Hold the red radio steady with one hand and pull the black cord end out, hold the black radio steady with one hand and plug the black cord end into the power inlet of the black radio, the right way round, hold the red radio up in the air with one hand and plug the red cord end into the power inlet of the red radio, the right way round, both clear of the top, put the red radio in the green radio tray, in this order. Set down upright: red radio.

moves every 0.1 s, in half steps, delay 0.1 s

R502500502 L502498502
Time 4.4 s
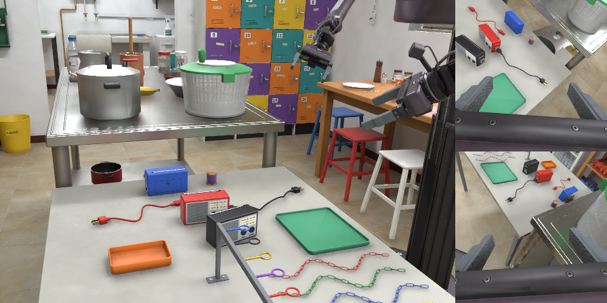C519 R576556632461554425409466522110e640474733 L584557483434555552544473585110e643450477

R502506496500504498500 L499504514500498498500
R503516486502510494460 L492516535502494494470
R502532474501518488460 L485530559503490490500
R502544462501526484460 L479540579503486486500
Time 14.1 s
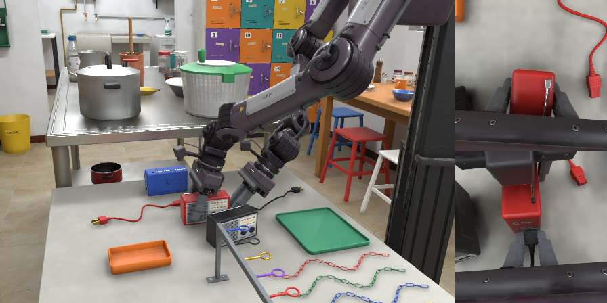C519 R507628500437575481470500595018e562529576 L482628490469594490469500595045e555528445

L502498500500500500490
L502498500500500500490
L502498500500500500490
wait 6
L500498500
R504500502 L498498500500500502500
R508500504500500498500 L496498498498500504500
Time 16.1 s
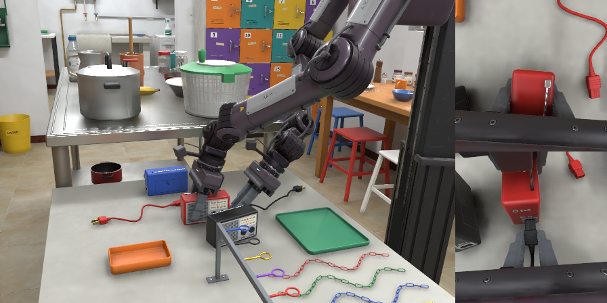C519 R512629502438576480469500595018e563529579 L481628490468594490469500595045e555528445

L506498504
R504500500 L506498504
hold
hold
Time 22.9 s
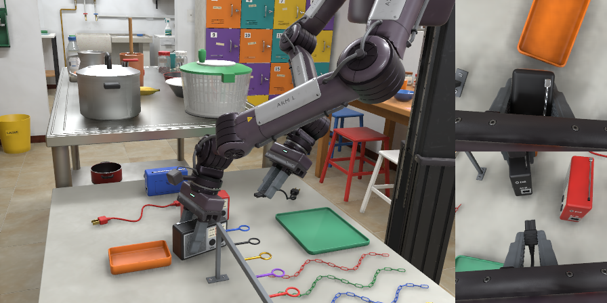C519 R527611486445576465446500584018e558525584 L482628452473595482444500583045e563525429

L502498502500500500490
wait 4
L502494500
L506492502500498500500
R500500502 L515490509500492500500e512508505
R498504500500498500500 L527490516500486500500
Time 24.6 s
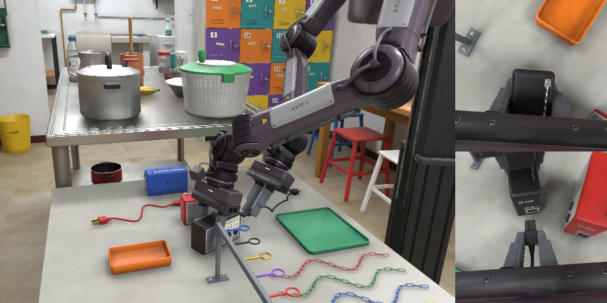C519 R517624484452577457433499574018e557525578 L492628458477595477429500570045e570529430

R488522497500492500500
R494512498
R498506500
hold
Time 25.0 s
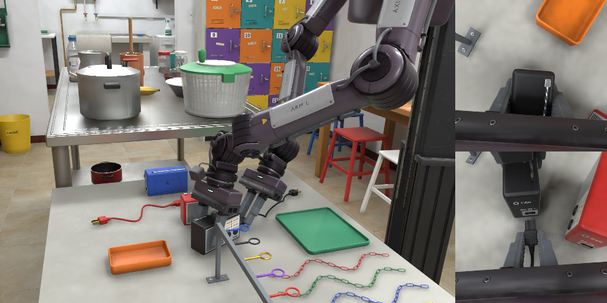C519 R514628483454577455430499571018e557526573 L492628458477595477429500570045e570529430

hold
hold
R500498500
R496496498
R494496494498498500500
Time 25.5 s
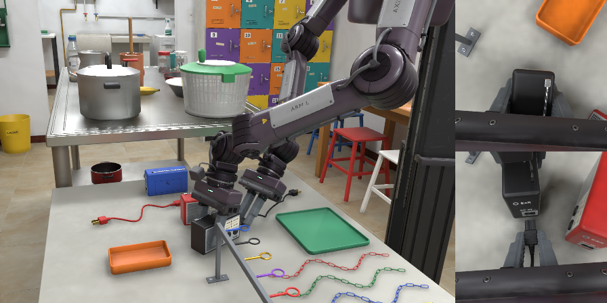C519 R514629482454577455430499571018e557526572 L492627458477595477429500570045e570529430

R494496494
R494498494
R494498496
R496498496
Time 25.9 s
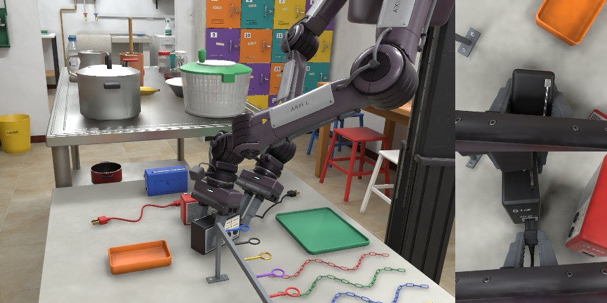C519 R512628481454576454429500571018e557525570 L492628458477595477429500570045e570529430

R498498496 L504498502
R500498498 L504498504
R500498500498500500500
hold
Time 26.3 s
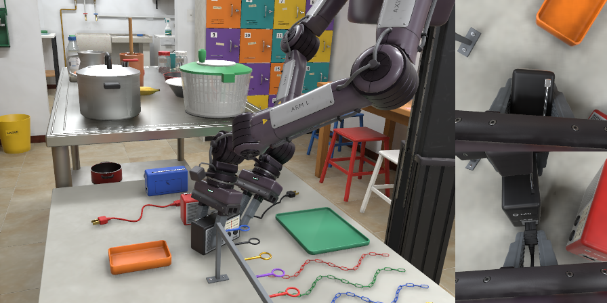C519 R512628480454576454429500571018e557525569 L492628458477595477429500570045e570529430

R500498500
hold
L504498504502500500500
hold
hold
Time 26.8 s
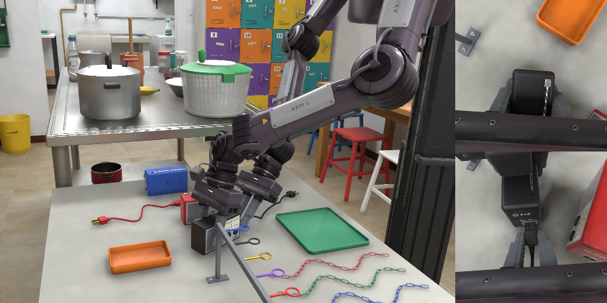C519 R511628480454576454429500571018e557525569 L492628458477595477429500570045e570529430

R498498498
R496496496 L504496506502502498500
R494496494498500502500 L506496508
R492498492 L509498512
R489498491 L511498513504502496500
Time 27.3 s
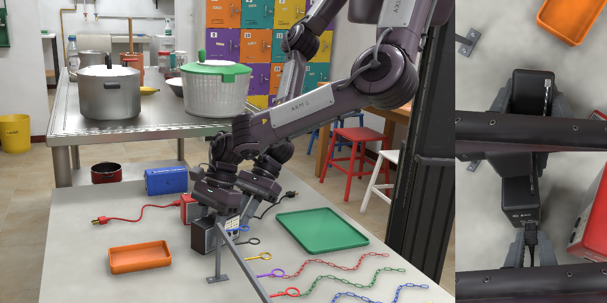C519 R511628479454576454429500570018e557525568 L492627457477595477429500570045e570529430

R487496489498500502500 L513498513
R485496487 L515498517506502496500
R485496485496502504500 L517498519506504494500
R483496485 L517500523
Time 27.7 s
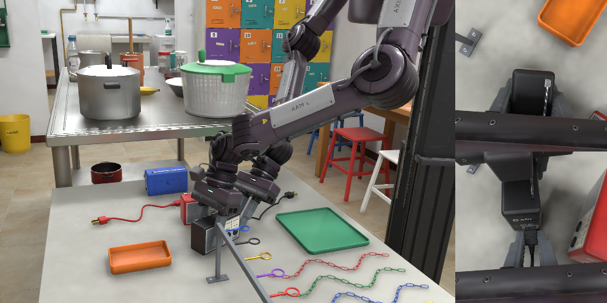C519 R510628478454576453429500570018e557525567 L492627457478595477428500570045e570529430

R483494485 L519500523506504494500
hold
hold
R492494492498500502500 L515502519504504496500
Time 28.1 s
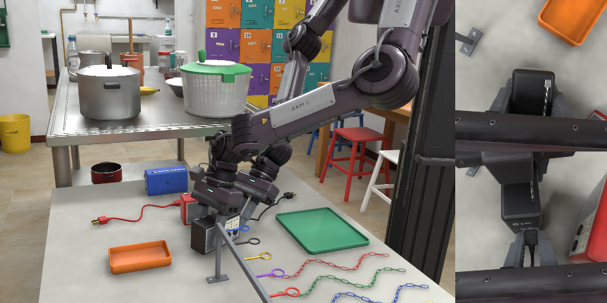C519 R509629477453575453429500571018e557525565 L492627457479595478428500570045e570529430

R494494496 L511502515502504498500
R498494500500500500500 L507500510500502500500
R502496504502500498500 L502500504498502502500
R506496504 L498500498496500504500
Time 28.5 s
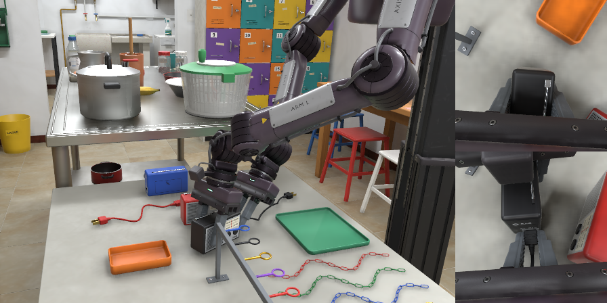C519 R509628478454576454429500570018e557525566 L492627458478595478429500570045e570529430

R508496506 L498500494
R508496506500500498500 L498500492
hold
R506496506500500500500
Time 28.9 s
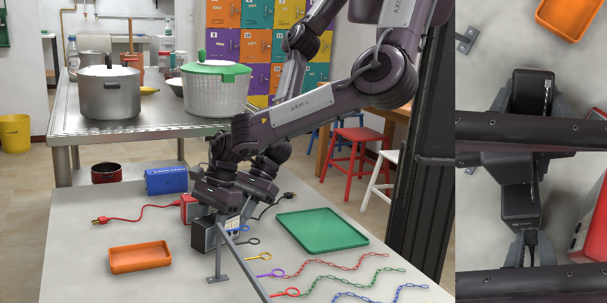C519 R509628478455577454429500571018e557525566 L492627458478595479429500571045e570529430

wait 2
R506498504
L500500494
R504496502 L500498496
R504496502500500500526 L500500498498500502535
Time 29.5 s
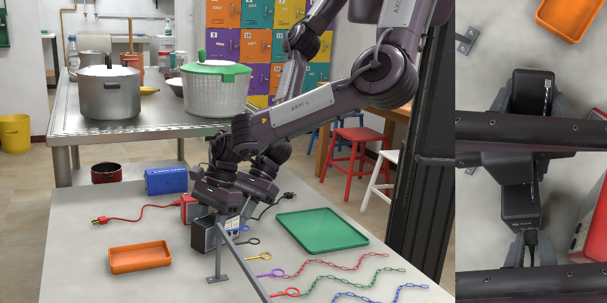C519 R509628478454576454429500571018e557525566 L492627458478595478429500571045e570529430

hold
L502500498
hold
hold
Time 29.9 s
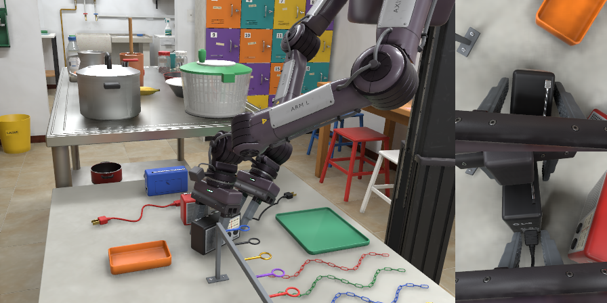C519 R510628478455577454429500571028e557525566 L492628458478595478429500571064e570529430

hold
R502498504 L502496502
R509486510 L504482504
R517474517 L506466508
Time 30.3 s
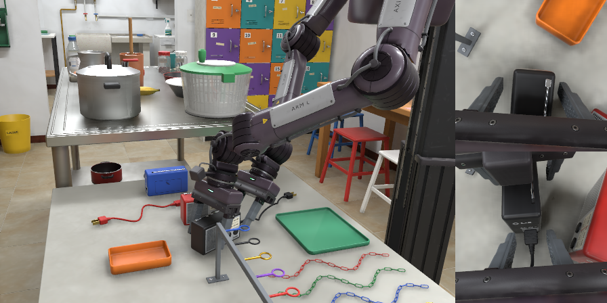C519 R510628478454577454429500571044e557525567 L492627458477595478429500571080e570528430

R528462528498500500500 L511444511
R536458538498500498500 L513432515500500502500
R537468544498502492500 L511434521502504506500
R531480546495504488500 L508448528507508510500
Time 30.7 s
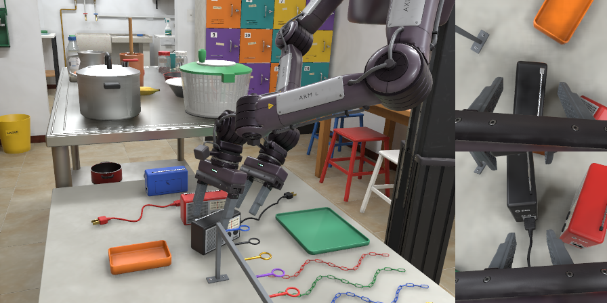C519 R516620485455577454430502571044e554523579 L494615461476595478430498571080e574528426

R513482553495506482500 L502464530509512514500
R496476562495508476500 L498474536513516519500e508484471
R484464569494508474500 L497478544515520519500
R476452574495508476500 L499476548515522519500
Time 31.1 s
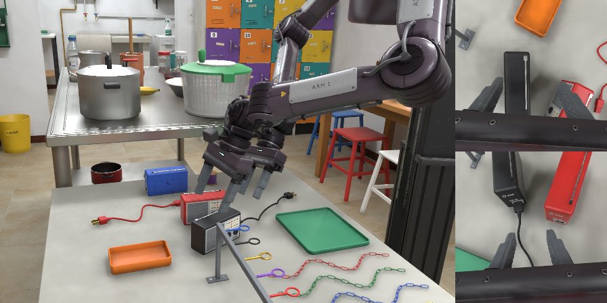C519 R518615498465581453435515575044e554520594 L494607468463592489439484577080e578525420

R472448574495510476500 L501470550513522517500
R472448574494510474500 L503466550513524513500
R472446574496510474500 L503462552515526511500
R474446574498510474500 L503458554515526509500
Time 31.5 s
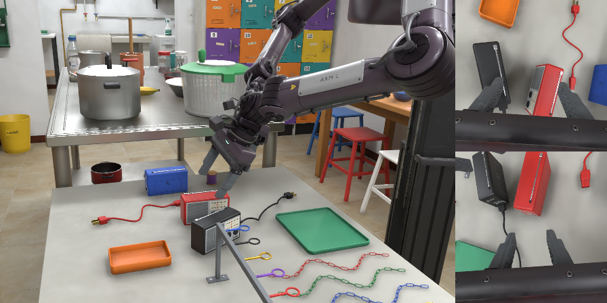C519 R512605512475584452443527578044e553511609 L494602477453588504453471584080e578521415

R472446574498510474500 L505452558512528505500
R472448574498510474500 L508446560512528503500
R472446576498510474500 L510440560512530501500
R472446576500510474500 L512436561512532499500
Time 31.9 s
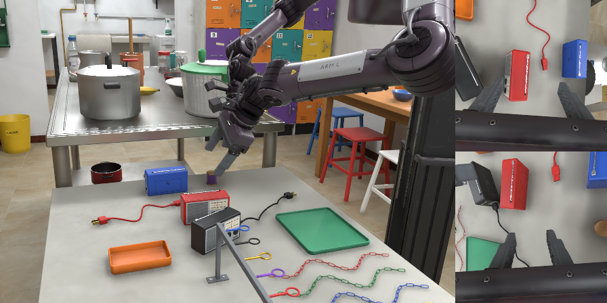C519 R505592530489587452457539582044e553502618 L495590491452584525475460588080e578519412

R472446574500510474500 L512434563512532499500
R474448570501510476500 L512436561512532501500
R479458555503508480500 L511450547510526501500
R488470539501506486500 L508464532506516500500
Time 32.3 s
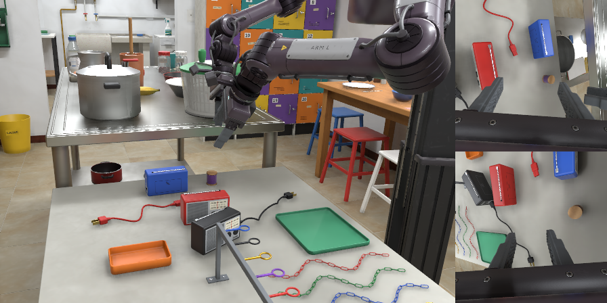C519 R499581546501588453472545584044e552494623 L497576505460581543497452588080e573518413

R497484518502502492500 L505480516504508500500
L504494506
hold
R502500500
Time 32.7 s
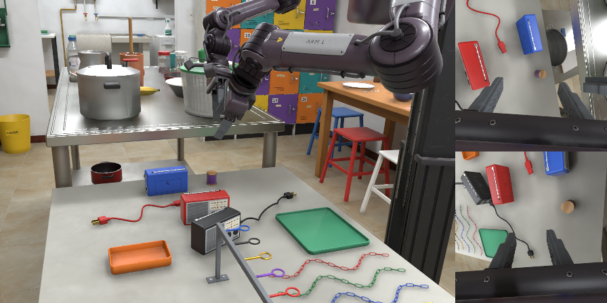C519 R498578549505588454476546585044e550491624 L498573508463580547502450587080e571518414

hold
hold
hold
L500500498
hold
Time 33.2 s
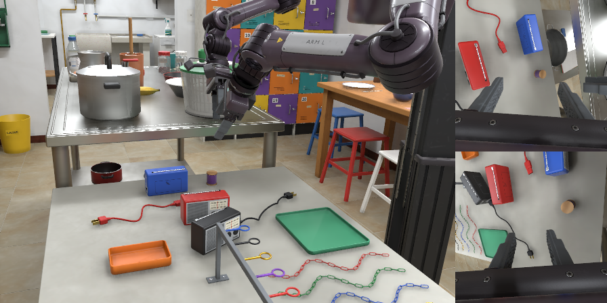C519 R497578549505588454476546585044e550491624 L498573508463580547502450587080e571518414

hold
hold
B502501504
B506506517
B512512534
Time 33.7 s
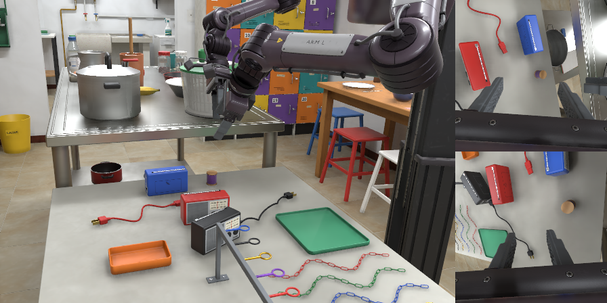C519 R497578549505588454475546585044e549491623 L497573507462580547501450587080e571518414

R498500492500500500500 B517516549
B520520559
L500500494 B521522563
B520521560
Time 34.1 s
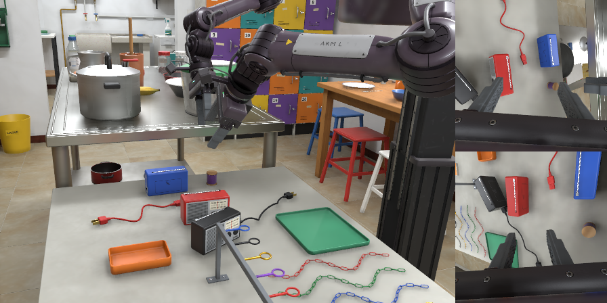C519 R488578531510588454466547582044e528491607 L493573490457580542491450586080e578518403

B517517551
B513512538
B507507521
hold
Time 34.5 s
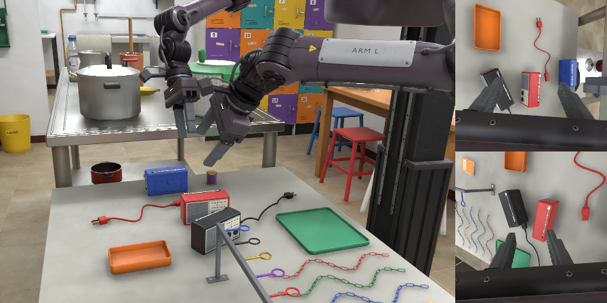C519 R479578500518588457452546575044e507491586 L491573460451580535477450583080e589518391

hold
hold
hold
hold
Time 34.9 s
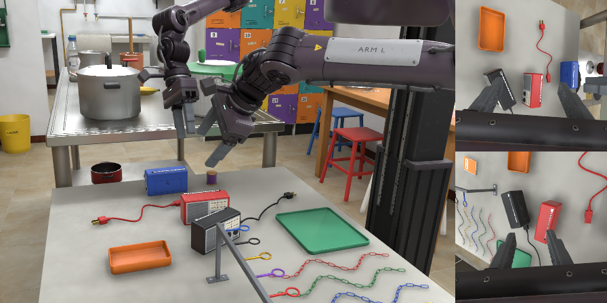C519 R479578498519588457451546574044e506491584 L491573458450580533475450583080e590518391

hold
hold
hold
hold
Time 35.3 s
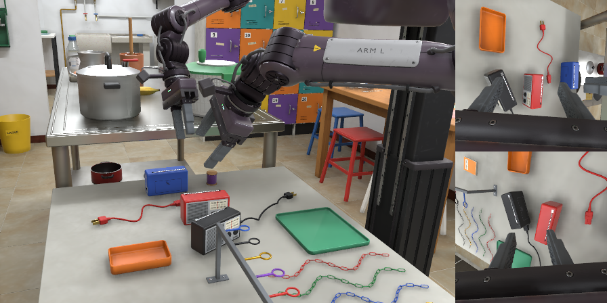C519 R478578497519588457451546574044e506491584 L491573457450580533475450583080e589518391

hold
R502502500 L502502500
R502514500e498516494 L502514500e496516502
R502530500e498532496 L502530500e496534502
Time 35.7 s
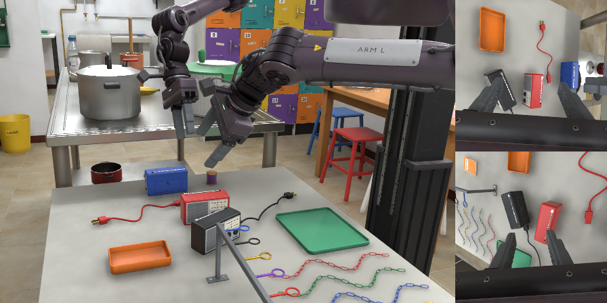C519 R478578497519588457451546574044e506491584 L491573458450580533475450583080e590518391

R502542500e498544494 L502544500e496544502
R502550500e498546492 L500550502e498544504
R502546502e498542494 L502546502e498542502
R502540502e498540496 L504540500e496540500
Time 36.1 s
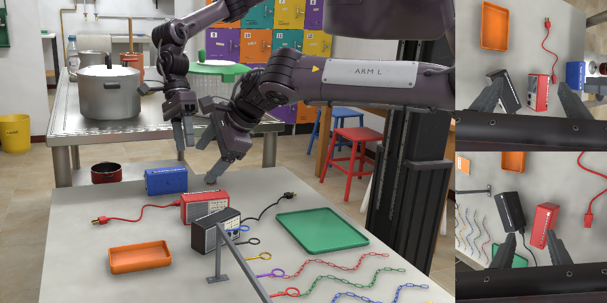C519 R478587497519588457451546573044e506500583 L491582458450580533475450583080e590526391

R502536502e498542496 L502538500e496542500
R502538500e498542496 L502538500e496544502
R502540500e498542496 L502538500e496544502
R502534500e498540498 L502532500e496542500
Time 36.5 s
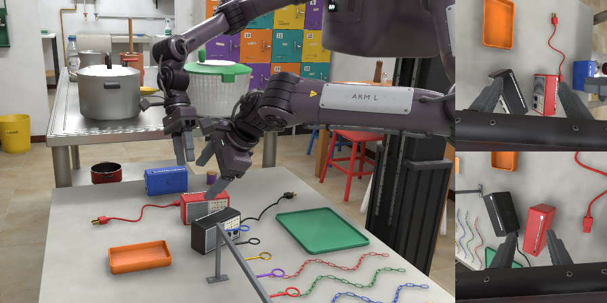C519 R478597497519588457451546574044e506509584 L491592458450580533475450583080e590536391

R502520502e498530500 L502520500e494532500
hold
R502498500
hold
